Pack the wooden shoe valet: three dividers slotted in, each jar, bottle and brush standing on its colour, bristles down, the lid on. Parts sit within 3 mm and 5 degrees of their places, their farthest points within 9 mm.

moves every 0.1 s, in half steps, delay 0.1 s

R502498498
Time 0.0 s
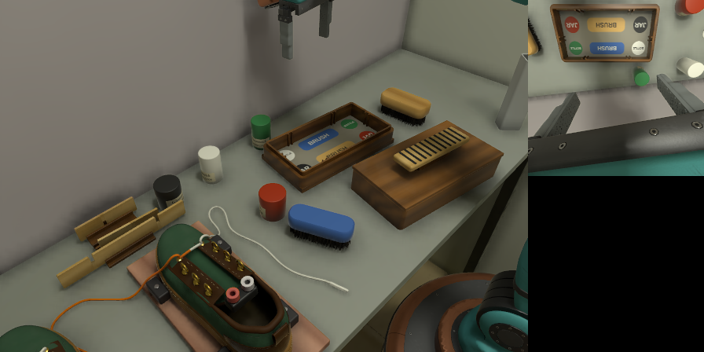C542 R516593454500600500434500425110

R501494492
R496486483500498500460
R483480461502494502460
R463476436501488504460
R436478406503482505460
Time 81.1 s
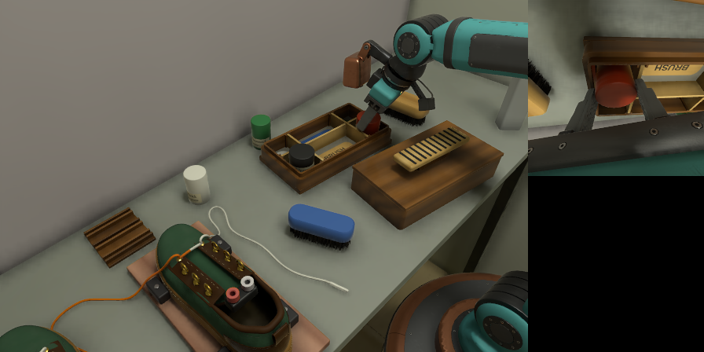C542 R552641455471593524438500422053

hold
hold
R502496498
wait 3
R500498498500500500510
hold
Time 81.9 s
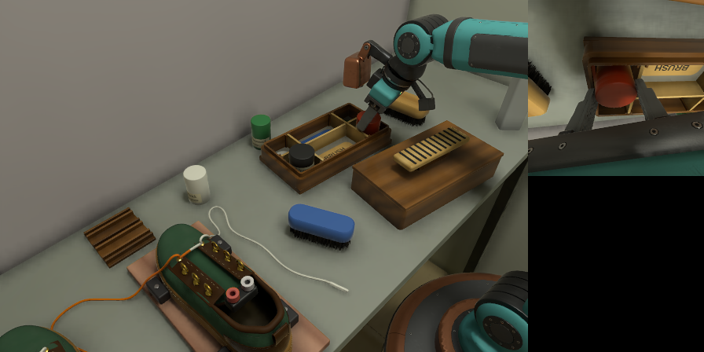C542 R552641455471593524438501422063

hold
hold
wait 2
R502486500
R502470500
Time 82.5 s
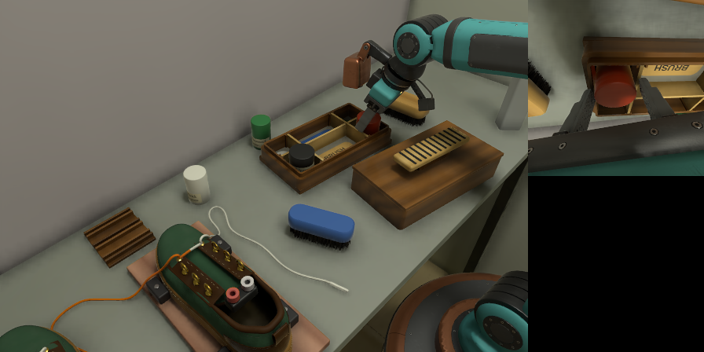C542 R552641455471593524438501422063

R495438495500496500500
R478412487500490502500
R438406467500482502500
R396418447500474502507
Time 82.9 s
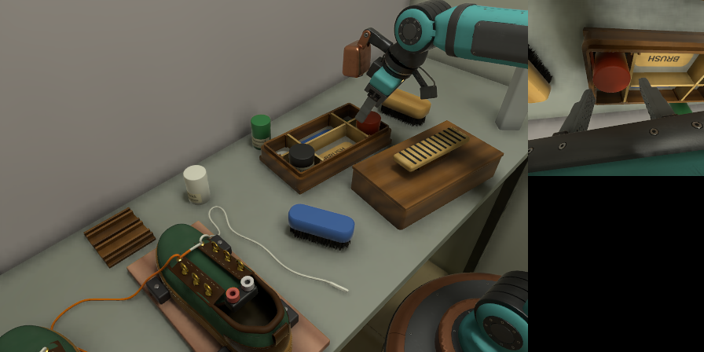C542 R549630453470593522441500420063

R361444428500470502500
R340464417500468502500
R329478409502468502500
R325488407501468504500
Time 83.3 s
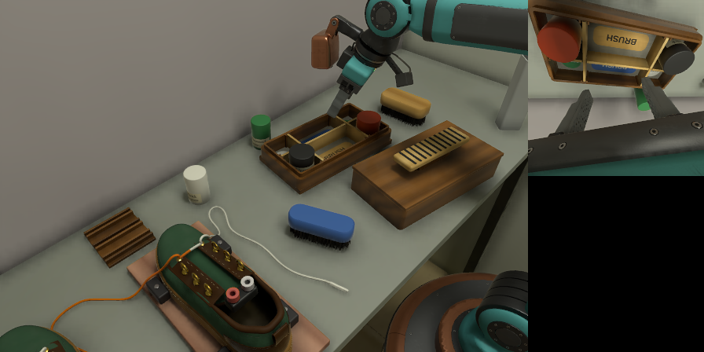C542 R523623441466593517456501410070

R325494407499466504500
R325496407499466504500
R325500407497468504500
R323504406499468504500
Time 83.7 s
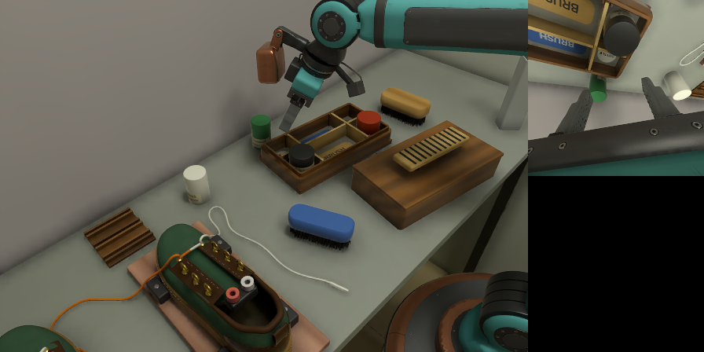C542 R499622430463592512470501405070

R325508407499468504500
R329514409499468504500
R344522417499472504500
R367528429497476504500
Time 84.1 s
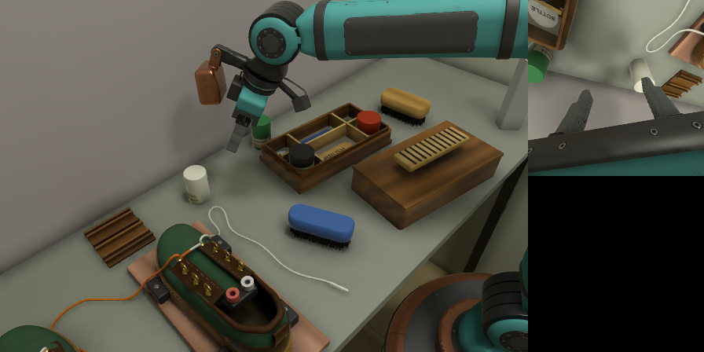C542 R470625415461592505487501401070

R406532450498482502500
R443532472
R473524488
R490512497500498502500
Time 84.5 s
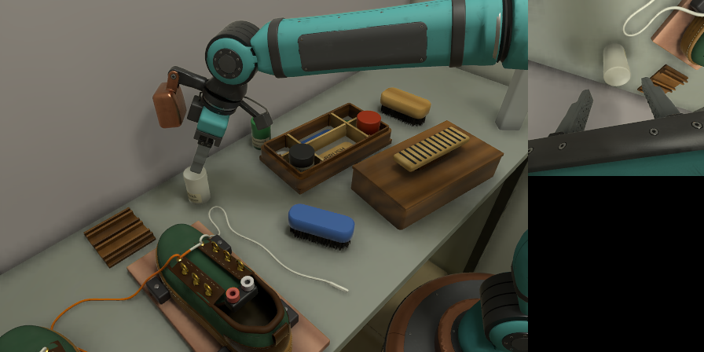C542 R460630411460592502494500400070

hold
hold
hold
R500508500
R498518500
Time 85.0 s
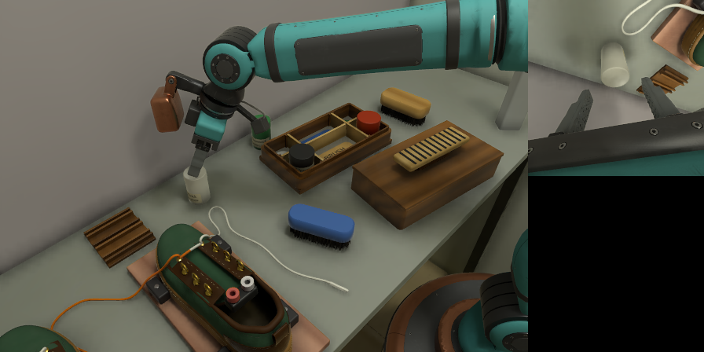C542 R460630410460592502494500400070

R494536499
R490548501
R488552500
R490550501
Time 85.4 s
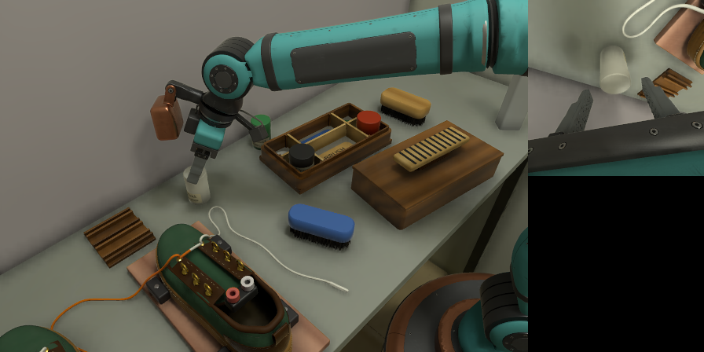C542 R458637410460592502494500400070

R492536501
R496524499
R498512500
hold
